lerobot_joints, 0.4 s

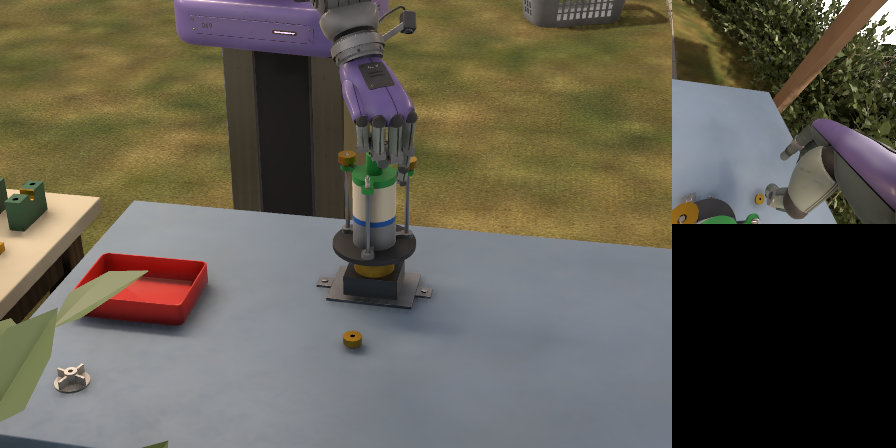R joints -35 93 149 6 -56 -9, 636 451 1031, -1 1 -100, 73 68 0, 19, tips 15 21 122, 15 73 123, 6 37 87, -8 31 78, -18 32 70. Torso joints 702. Base. Camera 1735 777 1561, -83 -30 -47, -33 94 -2
{"j1.pos": -35.0, "j2.pos": 92.7, "j3.pos": 149.3, "j4.pos": 6.4, "j5.pos": -55.9, "j6.pos": -9.5, "grip.pos": 20, "thumb_x.pos": 15.4, "thumb_y.pos": 21.1, "thumb_z.pos": 122.1, "index_x.pos": 15.4, "index_y.pos": 73.4, "index_z.pos": 123.2, "middle_x.pos": 6.4, "middle_y.pos": 36.6, "middle_z.pos": 86.5, "ring_x.pos": -8.5, "ring_y.pos": 31.3, "ring_z.pos": 78.3, "little_x.pos": -18.0, "little_y.pos": 32.4, "little_z.pos": 70.1, "t1.pos": 701.8, "forward.pos": 0.0, "left.pos": 0.0, "turn_left.pos": 0.0}

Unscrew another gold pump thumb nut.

{"j1.pos": -43.8, "j2.pos": 94.2, "j3.pos": 120.7, "j4.pos": -22.0, "j5.pos": -63.6, "j6.pos": 38.7, "grip.pos": 20, "thumb_x.pos": 15.6, "thumb_y.pos": 21.6, "thumb_z.pos": 122.1, "index_x.pos": 15.4, "index_y.pos": 73.3, "index_z.pos": 123.2, "middle_x.pos": 6.4, "middle_y.pos": 36.7, "middle_z.pos": 86.7, "ring_x.pos": -8.5, "ring_y.pos": 31.2, "ring_z.pos": 77.7, "little_x.pos": -17.5, "little_y.pos": 32.1, "little_z.pos": 70.1, "t1.pos": 701.8, "forward.pos": 0.1, "left.pos": -0.1, "turn_left.pos": 0.0}
